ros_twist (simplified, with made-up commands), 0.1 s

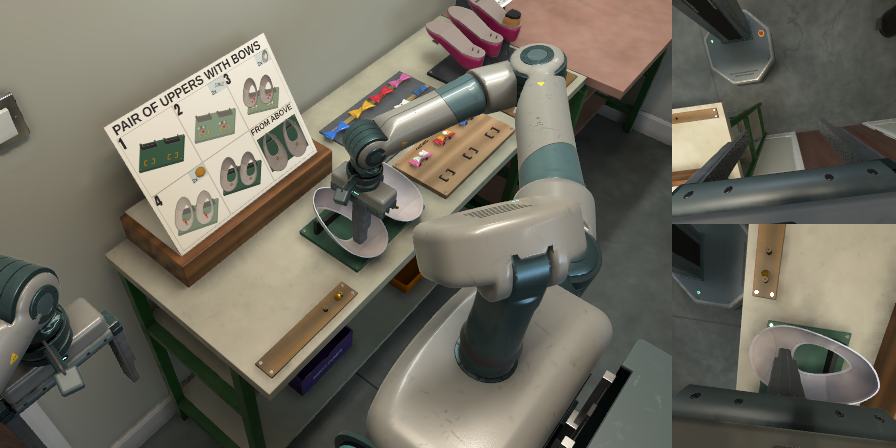R 471 -316 41, 2 0 -100, 100 0 2, 0. L 437 309 280, 0 0 -100, 0 100 0, 128. Base. Camera -54 382 1072, 43 -50 -75, -76 -65 0

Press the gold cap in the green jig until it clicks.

right_twist: {linear: {x: -0.003, y: -0.002, z: -0.022}, angular: {x: 0.00, y: 0.00, z: 0.00}}
right_gripper: {position: 0.000}
left_twist: {linear: {x: 0.000, y: 0.000, z: 0.000}, angular: {x: 0.00, y: 0.00, z: 0.00}}
left_gripper: {position: 0.128}
cmd_vel: {linear: {x: 0.000, y: 0.000}, angular: {z: 0.00}}
